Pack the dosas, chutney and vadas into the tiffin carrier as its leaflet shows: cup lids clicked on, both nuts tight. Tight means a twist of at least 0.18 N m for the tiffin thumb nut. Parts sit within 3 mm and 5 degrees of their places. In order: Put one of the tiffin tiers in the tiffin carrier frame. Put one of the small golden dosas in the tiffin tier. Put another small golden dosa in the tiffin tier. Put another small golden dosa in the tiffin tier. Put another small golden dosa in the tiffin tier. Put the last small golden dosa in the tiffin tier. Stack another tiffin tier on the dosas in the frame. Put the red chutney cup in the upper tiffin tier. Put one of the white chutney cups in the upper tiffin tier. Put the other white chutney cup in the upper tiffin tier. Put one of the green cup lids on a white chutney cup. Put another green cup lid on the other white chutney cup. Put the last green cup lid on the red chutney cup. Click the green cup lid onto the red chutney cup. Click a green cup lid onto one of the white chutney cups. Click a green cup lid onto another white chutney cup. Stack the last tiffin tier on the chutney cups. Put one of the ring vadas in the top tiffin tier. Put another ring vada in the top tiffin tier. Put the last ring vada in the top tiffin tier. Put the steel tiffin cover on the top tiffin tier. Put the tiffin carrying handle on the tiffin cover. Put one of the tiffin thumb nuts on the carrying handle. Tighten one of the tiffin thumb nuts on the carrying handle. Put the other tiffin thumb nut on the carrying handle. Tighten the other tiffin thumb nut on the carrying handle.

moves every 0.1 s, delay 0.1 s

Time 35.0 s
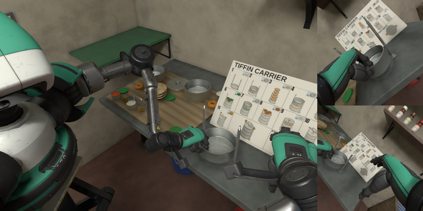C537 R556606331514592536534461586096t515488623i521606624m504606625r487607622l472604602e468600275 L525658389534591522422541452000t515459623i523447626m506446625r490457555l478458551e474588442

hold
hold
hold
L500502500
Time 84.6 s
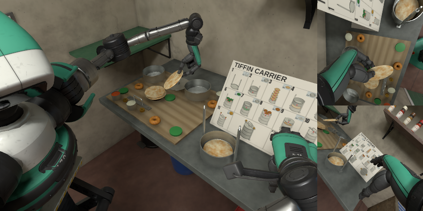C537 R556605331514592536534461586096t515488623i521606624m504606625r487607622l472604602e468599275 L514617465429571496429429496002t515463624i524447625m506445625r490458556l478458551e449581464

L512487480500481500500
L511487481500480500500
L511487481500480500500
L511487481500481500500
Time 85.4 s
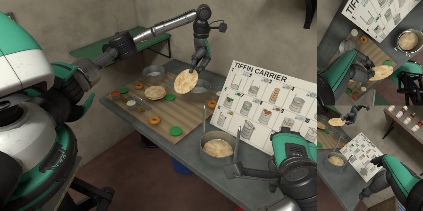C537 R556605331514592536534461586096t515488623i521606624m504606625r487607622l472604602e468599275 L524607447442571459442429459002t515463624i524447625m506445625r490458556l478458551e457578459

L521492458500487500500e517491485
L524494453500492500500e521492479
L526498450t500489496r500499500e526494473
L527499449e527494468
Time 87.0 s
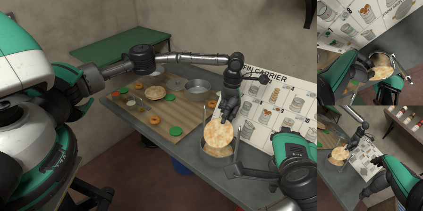C537 R556605331514592536534461586096t515488623i521606624m504606625r487607622l472604602e468599275 L547639405451570449452429449002t514463624i524447625m506445625r490457556l478458551e476586439

hold
hold
L497502496503500497500t502489497
L496507493505500495500
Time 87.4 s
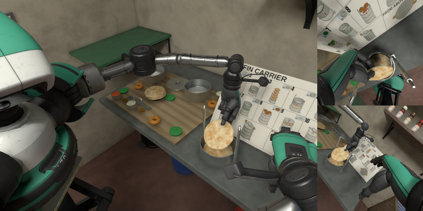C537 R556606331514592536534461586096t515488623i521606624m504606625r487607622l472604602e468599275 L547640405451571448452429448002t514463624i524447625m506445625r490457556l478458551e476587439

L496515494504500495500
L498521498
L499520500
L501515500
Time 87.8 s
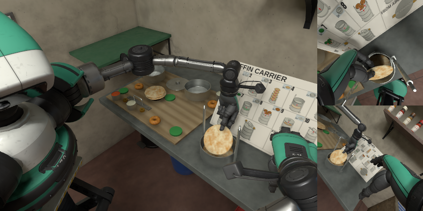C537 R556605331514592536534461586096t515488623i521606624m504606625r487607622l472604602e468599275 L546646403455576452448435445002t515463624i524447625m506445625r490457556l478458551e474588442

L501511501
L502508502t501492498i499504499m500502499
L501504502t500497499i500501499m500501499
Lt500501500i500499500m500499500
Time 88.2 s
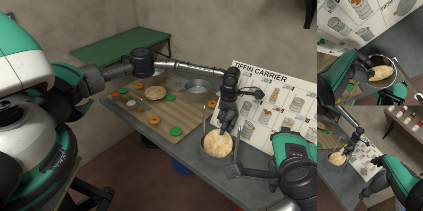C537 R556605331514592536534461586096t515488623i521606624m504606625r487607622l472604602e468599275 L547651403455576452448434445002t515463624i524447625m506445625r490457556l478458551e475590441

Lt500501500i500499500m500499500
Lt500502500i500498500m500498500
Lt500502500i500498500m500498500
Lt500505500i500493500m500495500r500501501l500501501
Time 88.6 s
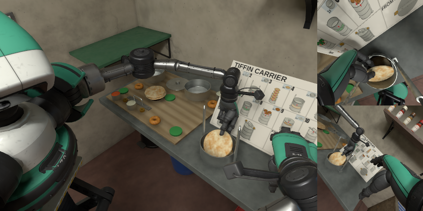C537 R556605331514592536534461586096t515488623i521606624m504606625r487607622l472604602e468599275 L547652403455576452448434445006t515465625i524445625m506443625r490457556l478458551e475591441

Li500493500m500495500r500500503l501502503
Li500494500m500496500r500502506l501502505
Lr500501503
L501500501t501500500r500503504
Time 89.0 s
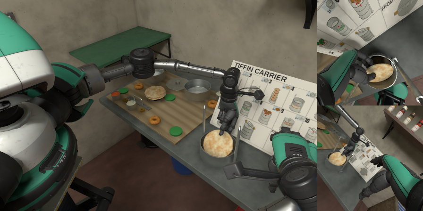C537 R556605331514592536534461586096t515488623i521606624m504606625r487607622l472604602e468599275 L547652403455576452448434445017t514470625i524438625m506438625r490458559l479460554e475590441

L504500504499500501500r500502504l500500502
L507500507498500502500
L509499509498500502500l500500502
L509496509498500502500r500499501
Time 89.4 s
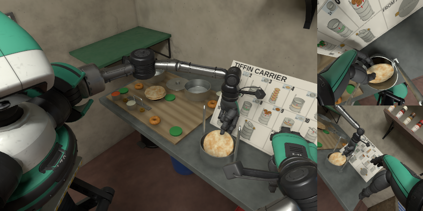C537 R556605331514592536534461586096t515488623i521606624m504606625r487607622l472604602e468599275 L549652405454574451449433446018t515470625i524437625m506437625r490461564l478461557e476591439

L507489508498500502500r500499501l500500502
L504482505498500502500
L502481503r500500501
L501486501l501500500
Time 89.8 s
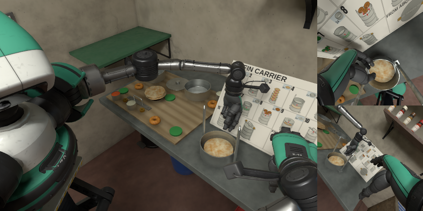C537 R556606331514592536534461586096t515488623i521606624m504606625r487607622l472604602e468599275 L551648408452571449451430448018t515470625i524437625m506437625r490460566l478461559e478590436

L500493501
L500497500
hold
hold
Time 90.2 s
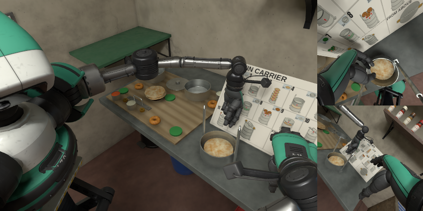C537 R556606331514592536534461586096t515488623i521606624m504606625r487607622l472604602e468599275 L552644408452571449451430448018t515470625i524437625m506437625r490460566l479461559e478589435

L500491500
L500480500
L500465500e500483499
L499455500t500503500i500497500m500497500e499479498
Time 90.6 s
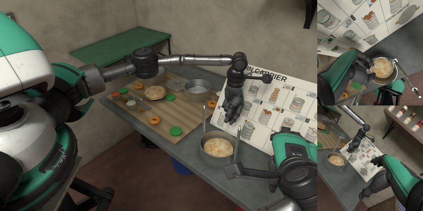C537 R556606331514592536534461586096t515488623i521606624m504606625r487607622l472604602e468599275 L552639408452571449451430448018t515470625i524437625m506437625r490460566l479461559e478588435

L498448503500501500500t500508500i500492500m500491500e500477497
L494450508500503499500t500512500i500487500m500487500
L485465520499509497500
L476483532499515495500
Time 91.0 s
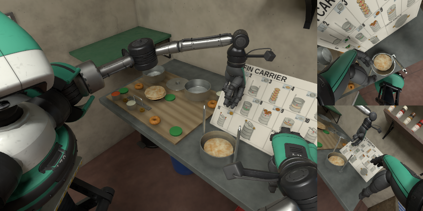C537 R556606331514592536534461586096t515488623i521606624m504606625r487607622l472604602e468599275 L550619410452572450449430450038t515479625i524427625m506427625r490460566l479461559e478579435

L471496541499518494500
L471498541498519493500
L471500540498518493500
L471503539499518494500
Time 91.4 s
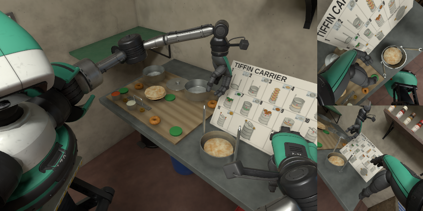C537 R556605331514592536533461586096t515488623i521606624m504606625r487607622l472604602e468599275 L539617427448576461431436466044t515482625i524423625m506424625r490460566l479461559e466579451

L471505539499518494500
L472507538499518494500
L472510538498518494500
L472512538498518493500
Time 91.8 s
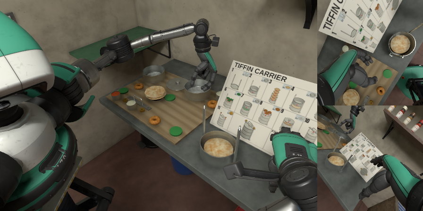C537 R556605331514592536534461586096t515488623i521606624m504606625r487607622l472604602e468599275 L527620443447581474420442486044t515482625i524423625m506424625r490460566l479461559e452583462

L471514538499518493500
L471514538499518493500
L471514538499518494500
L472514538499518493500
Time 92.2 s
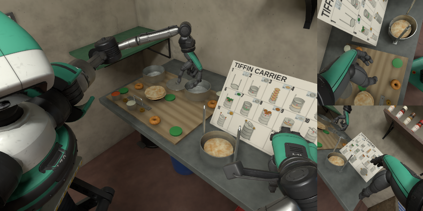C537 R556605331514592536534461586096t515488623i521606624m504606625r487607622l472604602e468599275 L515626459450586486413451508044t515482625i524423625m506424625r490460566l479461559e437586469

L472514538499518493500
L471515538499518493500
Re500500501 L471515538499518493500e473506504
L471515538499518493500
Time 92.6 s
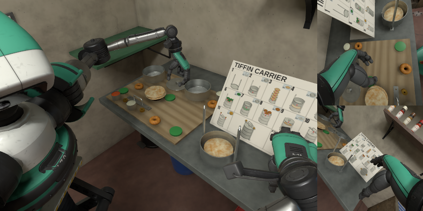C537 R556605331514592536534461586096t515488623i521606624m504606625r487607622l472604602e468599275 L504632475457590497414460531044t515482625i524423625m506424625r490460566l479461559e424587473

L471514538498518493500
L471515538499518494500
L471514539499519493500
L471514539499519493500
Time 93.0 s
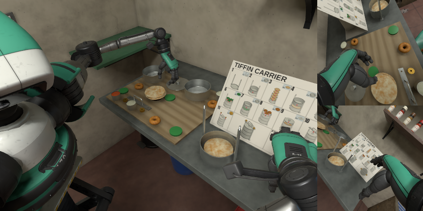C537 R556605331514592536534461586096t515488623i521606624m504606625r487607622l472604602e468599275 L492639491466594505421469553044t515482625i524423625m506424625r490460566l479461559e415589473

L471514539499518493500
L471515538499518494500
L470515538499518494500
L471515538499518493500
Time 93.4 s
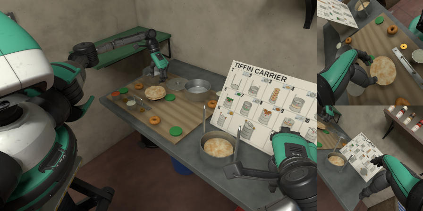C537 R556605331514592536534461586096t515488623i521606624m504606625r487607622l472604602e468599275 L480645507478597511435477572044t515482625i524423625m506424625r490460566l479461559e411590473

L472514538500518493500
L474513535500517494500
L480510527500513495500
L487506518500509497500
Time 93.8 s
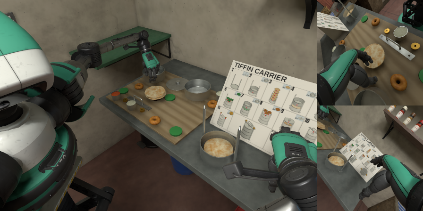C537 R556605331514592536534461586096t515488623i521606624m504606625r487607622l472604602e468599275 L469651521490599513452484586044t515482625i524423625m506424625r490460566l479461559e415591473

L494503509
hold
L499500500
L499499500500500500500
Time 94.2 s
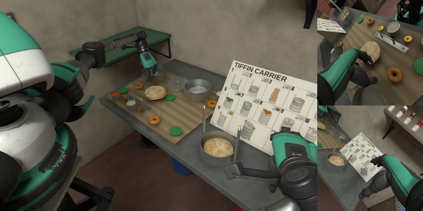C537 R556606331514592536534461586096t515488623i521606624m504606625r487607622l472604602e468599275 L467652525493599514456484589044t515482625i524423625m506424625r490460566l479461559e420591473

hold
hold
L500507499
L500514499
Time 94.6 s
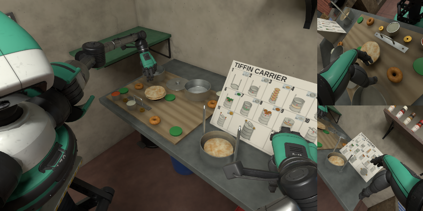C537 R556605331514592536534461586096t515488623i521606624m504606625r487607622l472604602e468599275 L467652525493599514456485589044t515482625i524423625m506424625r490460566l479461559e420591473

L500517499
L500516499
L502512495
L505507490
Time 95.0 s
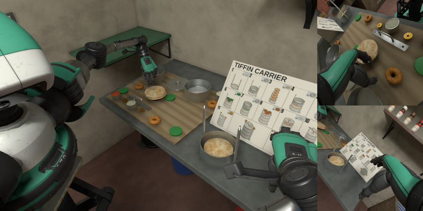C537 R556605331514592536534461586096t515488623i521606624m504606625r487607622l472604602e468599275 L467659524493599514456484589044t515482625i524423625m506424625r490460566l479461559e421591473

L507502485e484504501
L507500484
L508499484
L507498484t500495500i499502501m500502501
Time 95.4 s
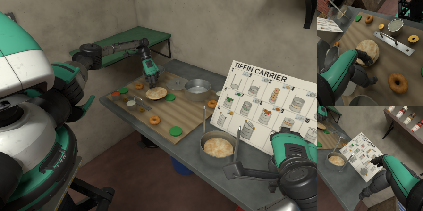C537 R556606331514592536534461586096t515488623i521606624m504606625r487607622l472604602e468600275 L470660519493599514456484589044t515482625i524424625m506424625r490460566l479461559e416593473

L507492484502500501500t500494500i500505500m500504500
L507487484505500502500i500505500m500505500
L509487479510500505500t500496499i500502499m500502499
L512492473514500507500t501488498i499505499m500505499r500500498l500500499
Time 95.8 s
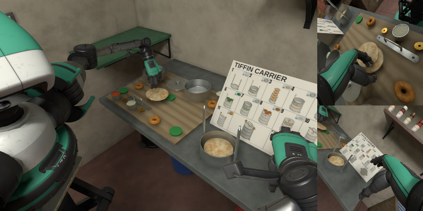C537 R556605331514592536534461586096t515488623i521606624m504606625r487607622l472604602e468600275 L473657512491598519457479588034t515477625i524428625m506428625r490460566l479461559e410592473

L515496469516500507500t500499500i500501500m500501500r499500500l500500501
L516498467517500507500t500494499i500504500m500504500r500500499l500500499
L516499466516500508500t499506501i500499501m500499501r500500501l500500501
L516500465516500508500e509499501
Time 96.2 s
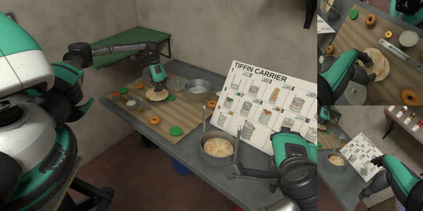C537 R556605331514592536534461586096t515488623i521606624m504606625r487607622l472604602e468600275 L479655500480589541460455580024t516471624i524432625m506432625r490460565l479461559e405590473

L517502465516500508500i500499500
L516503466516500507500
L512504472512500506500
L509502480508500504500
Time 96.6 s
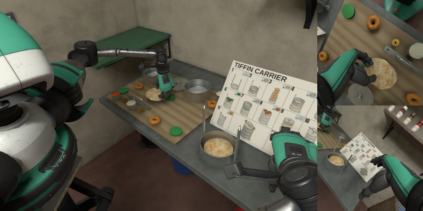C537 R556605331514592536534461586096t515488623i521606624m504606625r487607622l472604602e468599275 L485655487471575560467434567031t515476624i523431625m506430625r490460566l479461560e412589473

L505501490504500502500
L501500496
hold
hold
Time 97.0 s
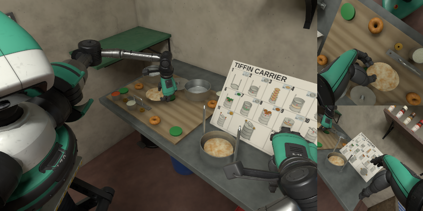C537 R556605331514592536534461586096t515488623i521606624m504606625r487607622l472604602e468599275 L487655484469571563469429563031t515476624i524431625m506430625r490460566l479461560e416588473

L502508501
L504516501
L503520501
L500517502
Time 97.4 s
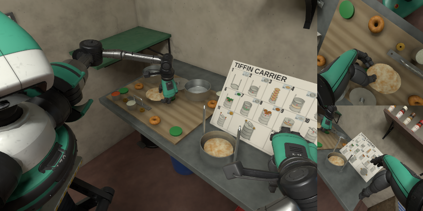C537 R556605331514592536534461586096t515488623i521606624m504606625r487607622l472604602e468599275 L488660484469571563469430564031t515476624i524431625m506430625r490460566l479461560e418588473

L497511506
L495503510
L495495509
L496490507
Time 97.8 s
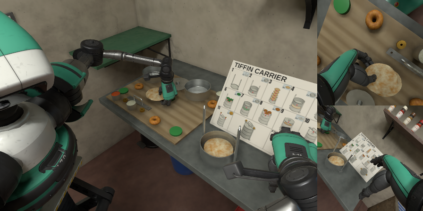C537 R556605331514592536534461586096t515488623i521606624m504606625r487607622l472604602e468599275 L487663487469571563468430564031t515476624i524431625m506430625r490460566l479461560e418588473

L497488505
L498488505
L499492503
hold
